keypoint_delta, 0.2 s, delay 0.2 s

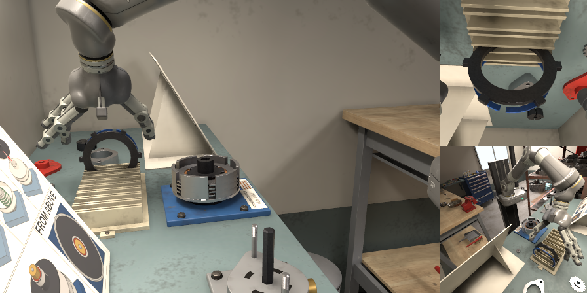R -242 210 807, -12 86 49, -98 -1 -21, 149, tips 0 -87 176, 30 124 157, 0 85 178, -30 123 159. Base. Camera 332, 0 29 96, 100 2 0

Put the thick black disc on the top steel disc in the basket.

R501509500496499499504500501t500503500i500500500m500498500r500502498 B500500500
